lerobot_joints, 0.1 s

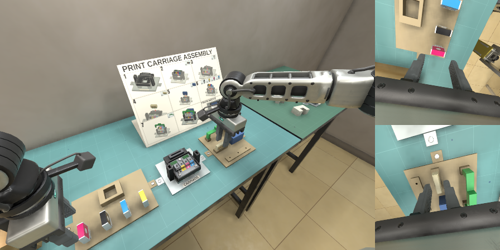R joints 90 53 -101 100 -92 79 -59, 451 -258 52, 0 0 -100, 96 27 0, 25. L joints 105 52 -113 136 -91 76 8, 300 170 89, 0 0 -100, -96 -27 0, 50. Torso joints 419. Base. Camera 121 -25 451, 73 -23 -65, -30 -95 0
{"right_j1.pos": 89.6, "right_j2.pos": 53.3, "right_j3.pos": -101.0, "right_j4.pos": 99.7, "right_j5.pos": -92.2, "right_j6.pos": 79.2, "right_j7.pos": -58.8, "right_grip.pos": 23, "left_j1.pos": 105.5, "left_j2.pos": 51.6, "left_j3.pos": -112.5, "left_j4.pos": 136.1, "left_j5.pos": -90.9, "left_j6.pos": 76.2, "left_j7.pos": 8.3, "left_grip.pos": 45, "t1.pos": 418.5, "forward.pos": 0.0, "left.pos": 0.0, "turn_left.pos": 0.0}

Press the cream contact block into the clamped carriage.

{"right_j1.pos": 87.8, "right_j2.pos": 52.9, "right_j3.pos": -101.6, "right_j4.pos": 99.0, "right_j5.pos": -93.5, "right_j6.pos": 77.4, "right_j7.pos": -58.7, "right_grip.pos": 23, "left_j1.pos": 105.5, "left_j2.pos": 51.6, "left_j3.pos": -112.5, "left_j4.pos": 136.1, "left_j5.pos": -90.9, "left_j6.pos": 76.2, "left_j7.pos": 8.4, "left_grip.pos": 45, "t1.pos": 418.5, "forward.pos": 0.0, "left.pos": -0.1, "turn_left.pos": 0.0}
